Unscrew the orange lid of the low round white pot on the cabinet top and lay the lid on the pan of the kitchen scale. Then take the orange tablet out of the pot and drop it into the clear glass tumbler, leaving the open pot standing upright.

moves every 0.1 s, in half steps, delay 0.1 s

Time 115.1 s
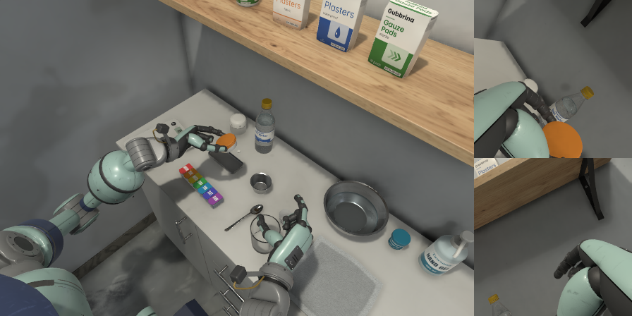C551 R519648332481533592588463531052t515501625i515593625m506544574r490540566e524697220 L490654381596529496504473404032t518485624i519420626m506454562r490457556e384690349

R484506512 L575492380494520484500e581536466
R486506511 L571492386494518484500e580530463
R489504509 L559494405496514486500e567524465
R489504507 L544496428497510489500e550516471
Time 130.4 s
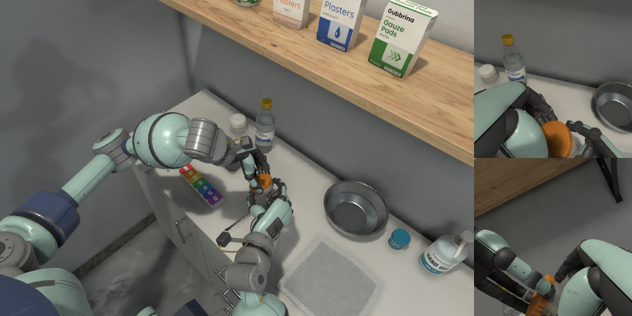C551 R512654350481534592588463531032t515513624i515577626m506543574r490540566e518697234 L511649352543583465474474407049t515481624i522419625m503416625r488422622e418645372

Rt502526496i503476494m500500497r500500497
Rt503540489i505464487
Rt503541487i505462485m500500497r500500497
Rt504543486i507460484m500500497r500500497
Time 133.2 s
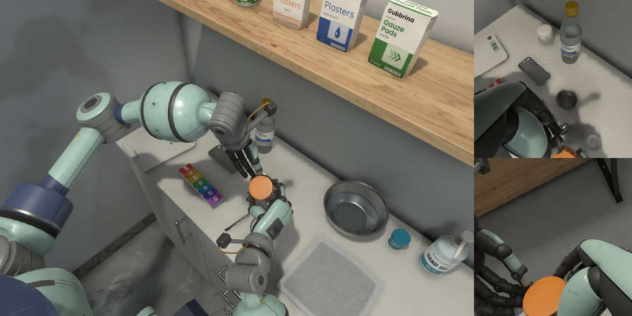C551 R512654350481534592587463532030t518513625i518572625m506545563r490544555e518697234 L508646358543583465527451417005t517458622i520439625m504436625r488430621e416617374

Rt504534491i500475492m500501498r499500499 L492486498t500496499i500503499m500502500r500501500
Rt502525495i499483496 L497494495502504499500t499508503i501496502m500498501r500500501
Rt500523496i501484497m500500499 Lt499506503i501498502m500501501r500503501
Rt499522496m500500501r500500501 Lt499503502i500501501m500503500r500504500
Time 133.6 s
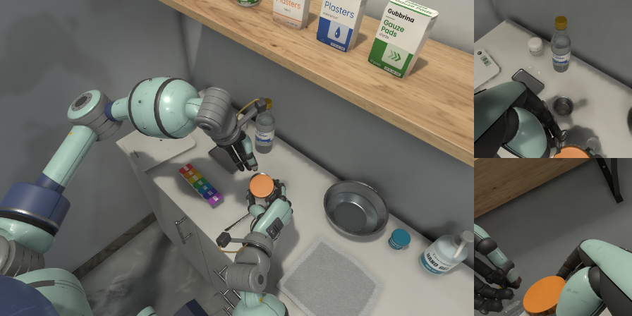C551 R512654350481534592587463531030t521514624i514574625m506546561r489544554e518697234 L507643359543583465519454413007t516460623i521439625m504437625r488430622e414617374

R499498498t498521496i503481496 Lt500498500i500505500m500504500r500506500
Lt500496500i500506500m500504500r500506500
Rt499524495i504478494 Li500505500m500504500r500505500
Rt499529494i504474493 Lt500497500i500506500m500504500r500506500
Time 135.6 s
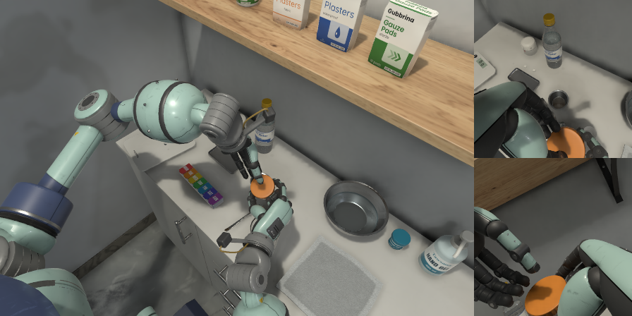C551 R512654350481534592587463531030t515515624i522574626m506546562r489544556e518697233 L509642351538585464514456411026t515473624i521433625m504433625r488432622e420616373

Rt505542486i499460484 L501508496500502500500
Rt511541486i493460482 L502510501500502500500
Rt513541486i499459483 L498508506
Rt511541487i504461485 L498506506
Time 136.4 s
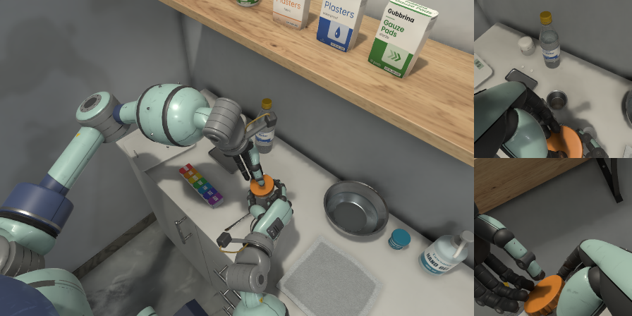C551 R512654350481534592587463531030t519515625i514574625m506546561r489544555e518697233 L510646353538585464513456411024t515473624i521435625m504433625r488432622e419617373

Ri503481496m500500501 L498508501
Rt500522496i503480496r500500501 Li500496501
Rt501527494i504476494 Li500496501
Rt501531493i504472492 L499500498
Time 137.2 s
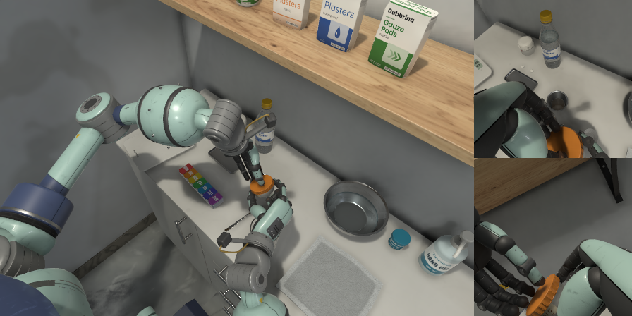C551 R512654350481534592587463531030t517516625i514574625m506546562r489544556e518697234 L510647354538585464513456411026t515474624i521432625m503432626r488432622e419618373

Rt502533491i506468490r500500499 L494490500502504499500t500510500i499484500m500490500r500490500
Rt500524495i503475494m500500499 L497494497505508497500t500511500i500490500m500487500r500489500
Rt500520496i501480495 L500496494510512495500t500511500i500493500m500489500r500489500
L500496494512514493500t500511500i500494500m500489500r500489500
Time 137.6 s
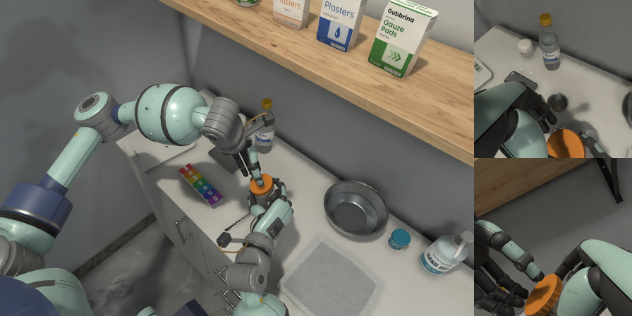C551 R512654350481534592587463531030t516516625i516575626m506546562r489544555e518697234 L509646354537586464509458409052t515485624i521417625m504420625r487420622e417618374

Rm500500501 L498496493515516492500t500510500i500494500m500492500r500491500
Rt501521496i503479495r500500501 L498498493515518492500t500506500
Rt501526495i503475494 L498498493515518492500
Rt502530493i504471492 L498498493515518492500
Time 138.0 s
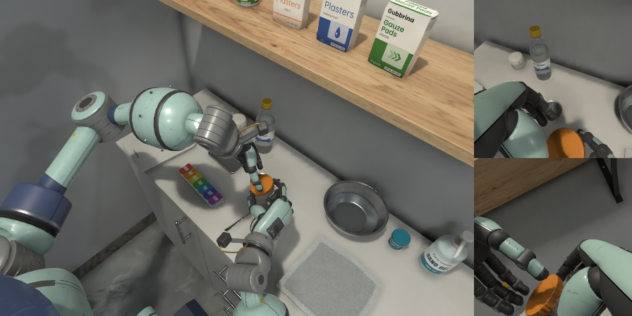C551 R512654350481534592587463531030t516515624i515575625m506546562r489544555e518697234 L509646354538587469496468405071t515496624i521410626m504410625r487410622e415618374

Rt502534491i504467490 L498496493515518492500
Rt502538488i505464487m500499500 L497496495514516494500
Rt503542486i507461485 L499496496510514495500
Ri502460484 L499498496508510494500
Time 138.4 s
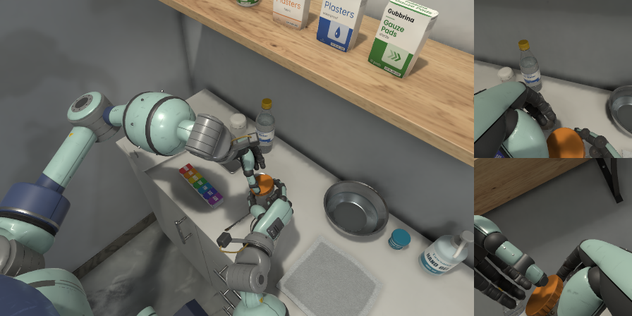C551 R512654350481534592587463531028t511517624i525574626m506545563r489544556e518697233 L509645353539588474481480404071t515496624i521410626m504410625r487409622e412619375

Rt509541486i496459483 L499502496505506497500e502506501
Rt510541486i504460484 L500504494
Rt507533491i502467489r500500499 L504510493
Rt505525495i502475494m500501498 L507518492
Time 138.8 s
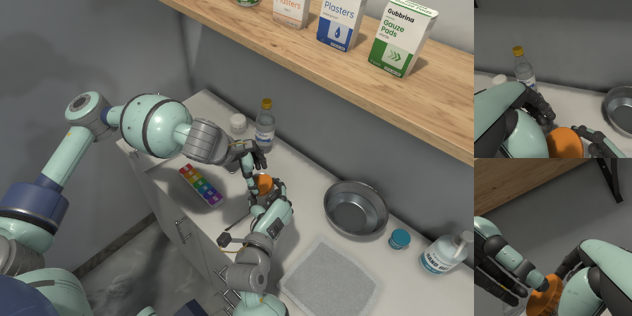C551 R512654350481534592587463531029t518516625i514574625m506545563r489544556e518697233 L510647352539588475479482404071t515496624i521410626m504410625r487409622e412619375

Rt500520496i503481496m500501499 L507520492
L507516492
Rm500500501 L504510493
hold
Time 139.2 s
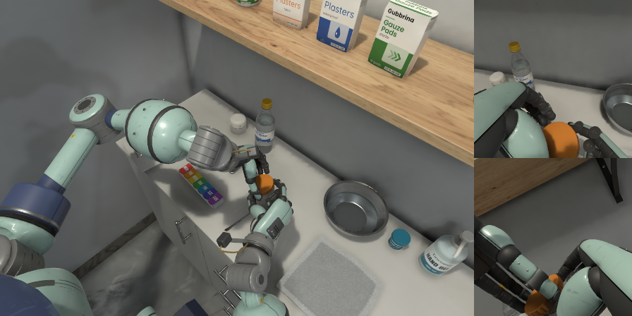C551 R512654350481534592587463531030t518515624i514575625m506546562r489544555e518697233 L512650351539588475479482404071t515496624i521410626m504410625r487409622e414621375

Rt499524495i503477495r500500501 L499498498501500498500
Rt499528494i504473493
Rt500533491i505468490 L496498499t500499500m500501500
Rt502538488i507463487 Lt500495500i500504500m500504500r500503500
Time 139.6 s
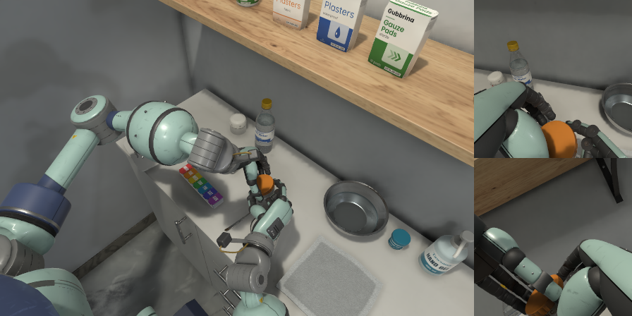C551 R512654350481534592587463531030t516516624i514575625m506546562r489544556e518697233 L512650351540588475479482404071t515496624i521410626m504410625r487409622e414621375

Rt503542486i507460484 Lt500495500m500505500r500504500
Lt500495500i500504500m500505500
Rt502537489i507464487 Lt500496500i500505500m500505500r500504500
Rt501529493i504471492m500500499r500500499 Lt500496500m500505500r500504500
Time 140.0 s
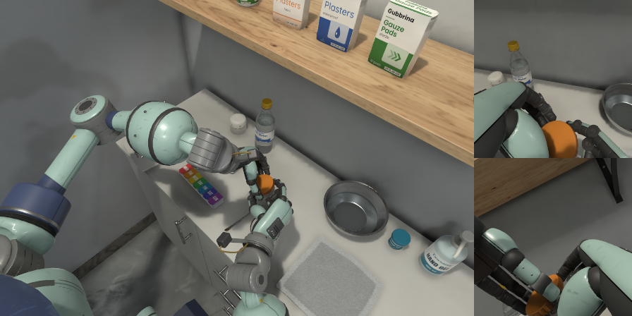C551 R512654350481534592587463531029t516516624i515575625m506546562r489544556e518697233 L512650351540588475479482404061t515491624i521415625m504415625r487413622e414621375

Rt500521496i504480496 Lt500501500i500505500m500505500r500504500
Rt499520496 Lt500501500i500505500m500505500r500505500
Rm500500501 Li500505500m500505500r500505500
Li500505500m500505500r500505500
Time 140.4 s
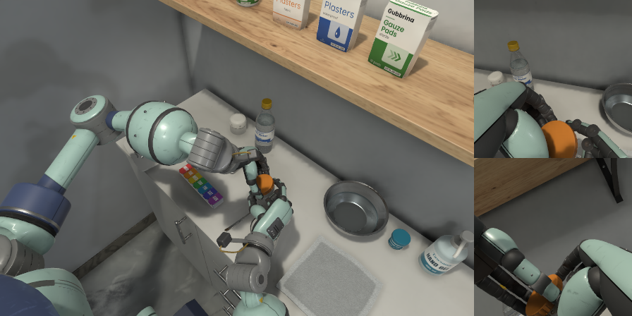C551 R512654350481534592587463531030t515515624i515575626m506546561r489544555e518697233 L512650351540588475479482404055t515491624i521421626m504421625r488419622e414621375

Rt501523495i502477494r500500501 Lt500497500i500501500m500501500r500506500
Rt502528493i503473492 Lt501479498i500509499m500504499r500506500
Rt503532492i504469491 Lt503464493i500517496m500508497
Rt504536490i505465488 Lt504458489i500523494m500512496
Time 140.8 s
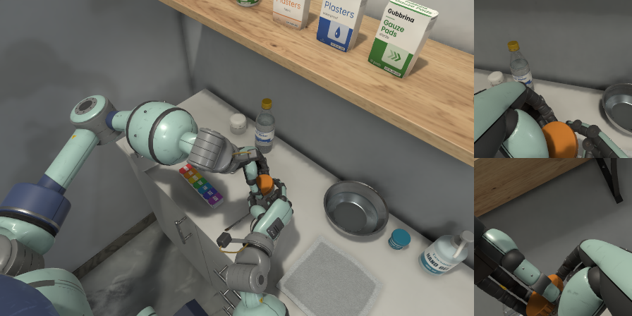C551 R512654350481534592587463531030t514516624i515575626m506546562r489544556e518697233 L512650351540588475478482404051t515489624i521422626m504423626r488426622e414621375

Rt504539487i505461485
Rt504542486i504459484 Lt504458488i499525494m501514497r500503500
hold
Rt504541486
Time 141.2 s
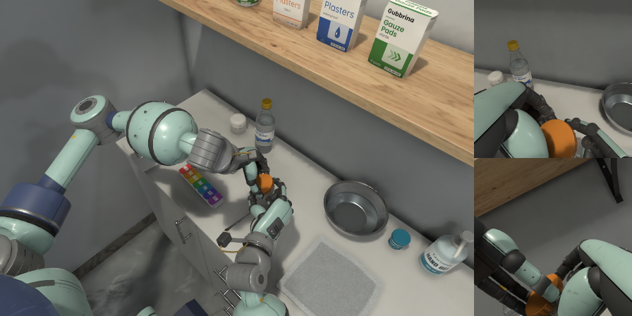C551 R512654350481534592587463531029t515516624i514575625m506546562r489544556e518697234 L512651351540588475478482404048t515487624i522424625m504424625r488429622e414621375

hold
Rt503537489i506463487
Rt501518497i503482497
Rt500499500i498500500
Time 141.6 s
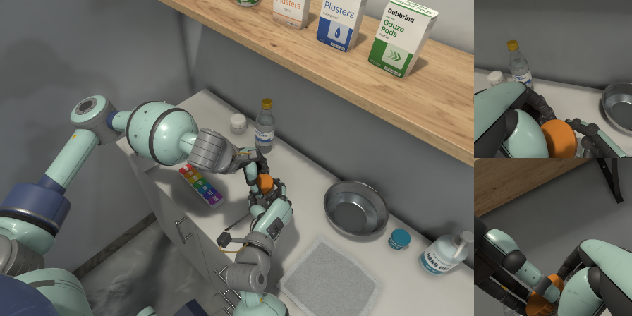C551 R513654350481534592587463531029t515516624i522575626m506546562r489544556e518697233 L512650351540588475479482404048t515487624i521424625m504424626r488430622e414621375

hold
Rt500499500i498500500 L499498498
Ri498500500
Rt500498500i498500499
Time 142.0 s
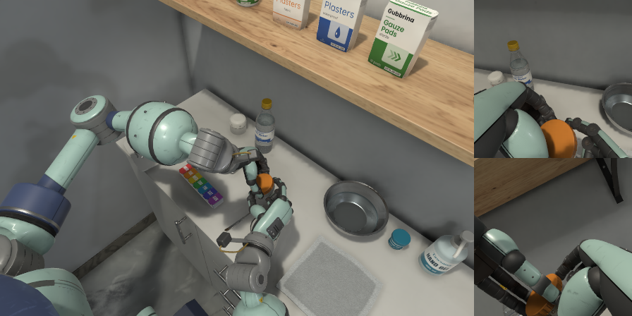C551 R512654350481534592587463531033t515514624i515578626m506546562r489544556e518697233 L512650351540588475479482404048t515487624i522424625m504424625r488430622e414621375

Rt500495500i498504499m500499502r500499501
Rt500494500i499507499m500498506r500498505
Rt500494500i500509499m500498507r501497506
Rt500497500i501504500m500499507r501498507
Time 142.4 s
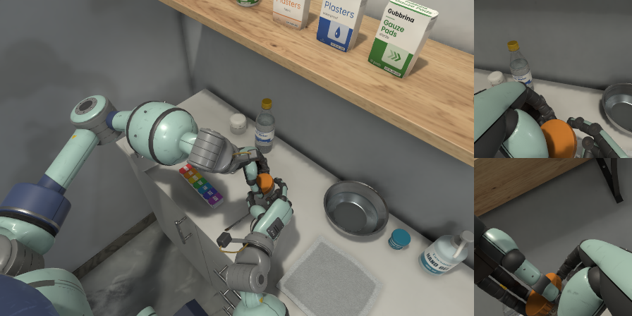C551 R512654350481534592587463531041t515508624i513585625m506544568r490541560e518697233 L512650351540588475479482404048t515487624i522424625m504424625r488430622e414621375

Rt500499500m500500506r500499505
hold
Rt500501500i501499500r500500502
Rm500500501
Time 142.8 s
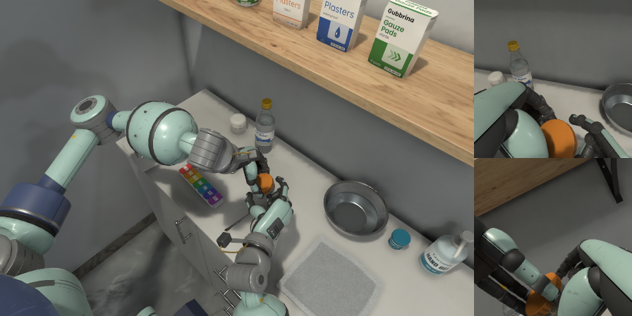C551 R512654350481534592587463531042t515508624i515586625m506543574r490540566e518697233 L512650351540588475479482404048t515487624i522424625m504424625r488430622e414621375

hold
hold
R497498497 L498498499494502498500
R497498495 L498498499487506496500
R498498493 L498500501478510491500
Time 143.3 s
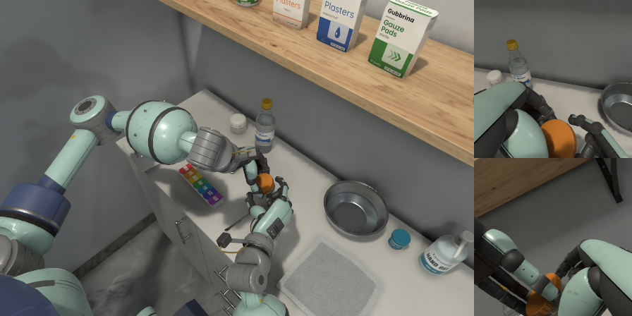C551 R512654349481534592587463531041t515508624i515586625m506543574r490540566e518697233 L512650351541586468475477406048t515487624i522424625m504424625r488430622e412622375

R498498491 L496502501472512488500
R498500491 L495502503470512489500
R498500493 L498500501470512489500
R498500493 L498500499479508492500e489520501
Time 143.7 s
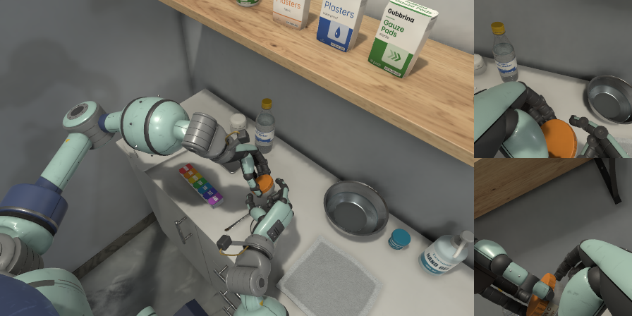C551 R513654348481534592587463531041t515508624i515586625m506543574r490540566e518698232 L512650351544573448465460415048t515487624i522424625m504424625r488430622e405628377

L498500499491504495500
hold
hold
R498498499
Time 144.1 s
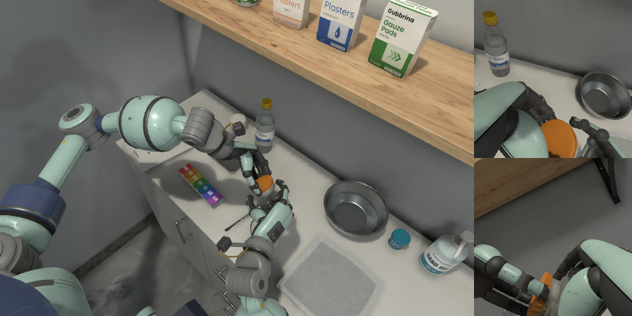C551 R513654348481534592587463531041t515508624i515586625m506543574r490540566e518697231 L512651351544572446464459416048t515487624i522424625m504424625r488430622e403629377

hold
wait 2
R498496499
hold
hold
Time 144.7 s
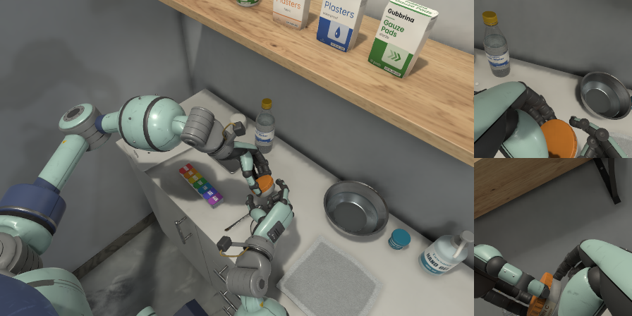C551 R513654348481534592587463531041t515508624i515586625m506543574r490540566e518697232 L512651351544572446464459416048t515487624i522424625m504424625r488430622e403629377

R496500499
Rt500501500i500497500
R496498499501498496500t500504500i500494500
R496498499502498492500
R499498498t500504500i500495500
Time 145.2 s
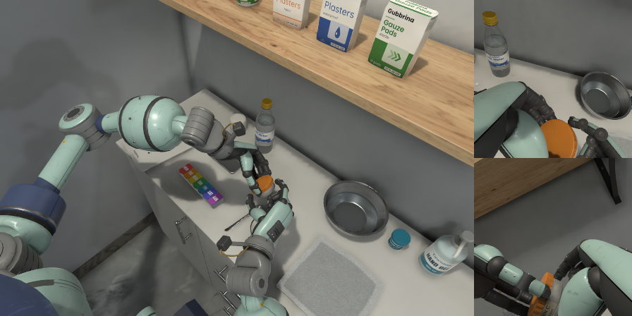C551 R512654348481534592586460532036t515511624i515581625m506543574r490540566e518697231 L512651351544572446464459416048t515487624i522424625m504424625r488430622e403629377

Rt500503500i500499500
Rt500503500
Rt500504500
Rt500504500
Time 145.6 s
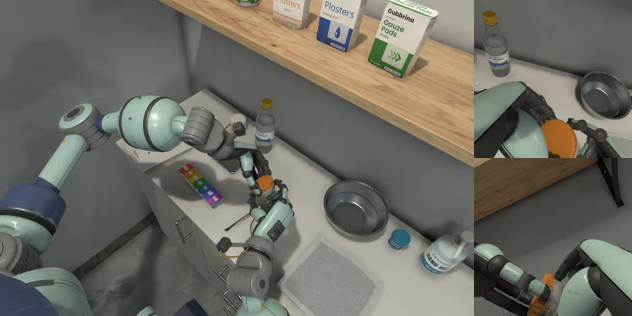C551 R513654348482534592586460532032t515515624i515581625m506543574r490540566e518697231 L512651351544572446464459416048t515487624i522424625m504424625r488430622e403629377

Rt500504500
Rt500504500
Rt501510498i501489499m500500499r500500499 Lt505459488m501515496
Rt502525494i503473495m500500497r500500497
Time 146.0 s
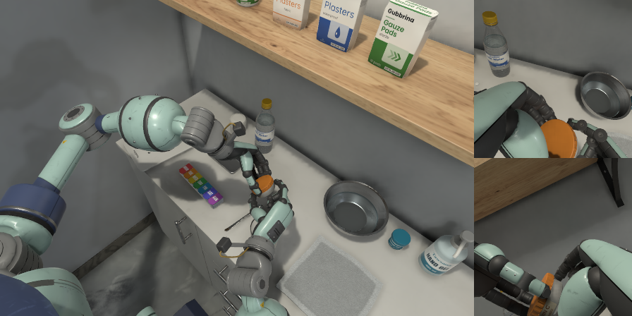C551 R513654348481534592586460532029t515518624i515580625m506543574r490540566e518697231 L512651351544572446464459416048t515487624i522424625m504424625r488430622e403629377

R497498497t504538488i505460488
Rt504538487i505460487m500500497r500500497
Rt504539486i502459485m500500497r500500497
R494498498501498498500m500500497
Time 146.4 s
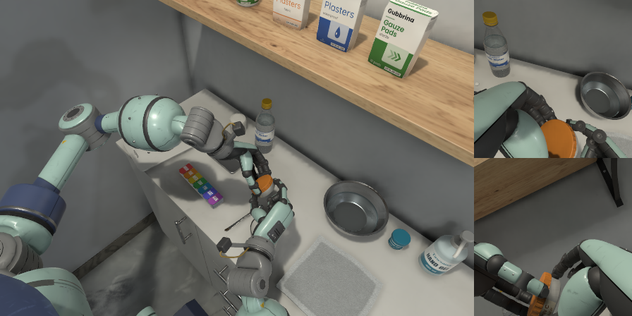C551 R513654348481534592586460532026t515519624i517578625m506544570r490540562e518697231 L512650351544572446464459416048t515487624i522424625m505424626r488430622e403629377

Rm500500497r500500497 L499498498t504463491i498523495m500513496
Ri503459486m500500497 Lt502482498i499510499m500506499
Rt505538486m500500497r500501497 Lt501500500i501500500m501500500
Lt500501500i501500500m500499500r500499500
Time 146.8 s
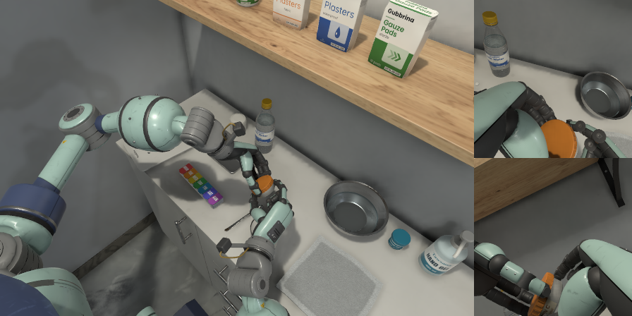C551 R512654348481534592586460532026t516519624i514578625m506544566r490541558e519697231 L512651351544572446464459416051t516489625i522422626m505423626r488430622e403629377

R499498498m500500497r500501498 Li500499500m500499500
Lt500499500m500499500r500498500
Lt500501500i500498500m500498500r500497500
Rt502539486m500502499r500501499 Lt500504500i500495500m500494500r500493500
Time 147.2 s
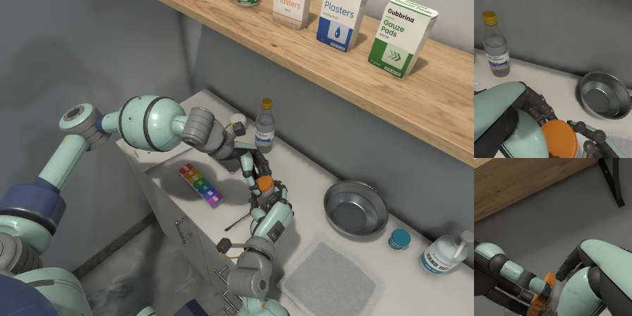C551 R512654348481534592585459532027t517519624i514578625m506544563r490542556e519697231 L512650351544572446464459416055t515490625i522420626m505421626r488427622e403629377

Lt500506499i499490499m500492499r500488500
Li499490499m500492499r500486500
Lt500502500i499495500
Li500500501r500495499
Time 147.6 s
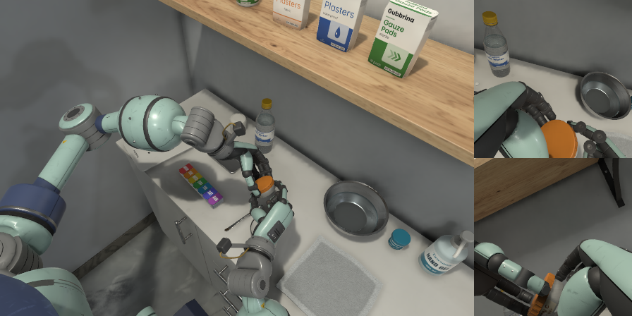C551 R512654348481534592585459532027t516519624i514578625m506546563r490543556e519697231 L512650351544572446464459416069t515496624i521410625m505412625r487413622e403629377

Li500502500
Lt500499500i500501500
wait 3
Rt501539486i507459486 L499498498502498499500
L497496497504496499500
L497494497509492498500
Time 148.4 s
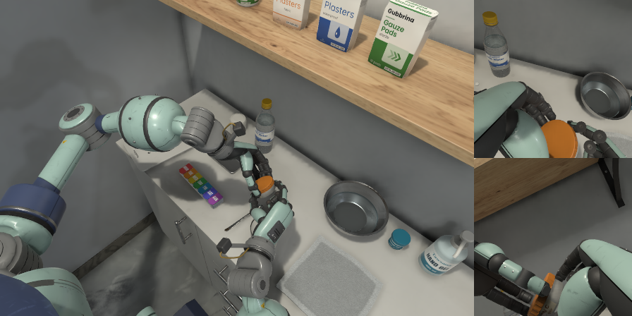C551 R513654348481534592585459532027t515519624i513578625m506546563r490543556e519697231 L512651351545572447465460415068t515494624i521412625m505412625r487411621e403629377

L495494494516486496500
L496494493523484494500
L494492492523484494500
L496492493516488496500
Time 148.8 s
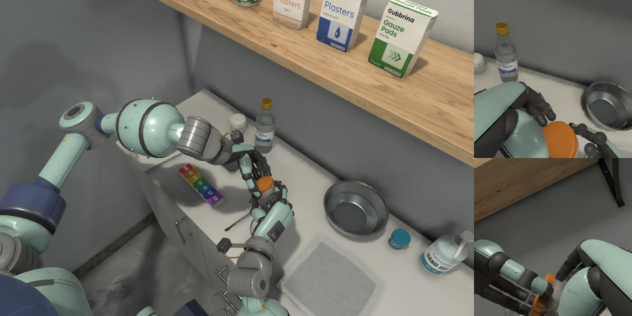C551 R512654348481534592585459532027t514519624i513578625m506546563r490543556e519697231 L511650351551576461472472408068t515494624i521412625m505412625r487411621e405627377

hold
L499500498502498501500
hold
Lt500499500m499501500r500501500
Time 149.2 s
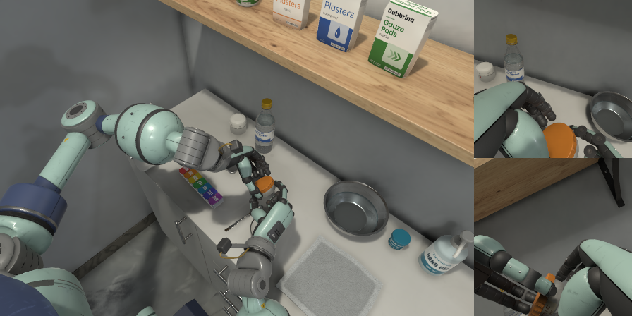C551 R513654348481534592585459532027t514519624i513578625m506546563r490543556e519697231 L511649351554578467476477406068t515494624i521412625m505412625r487411621e406626377

L501498498497504503500t500495500i500504500m499504500r500505500
L503500497494506507500t500494500i500505500m500505500
L502500499494506505500t500495500i500505500m500505500r500505500
Lt500495500i500505500m500505500r500505500
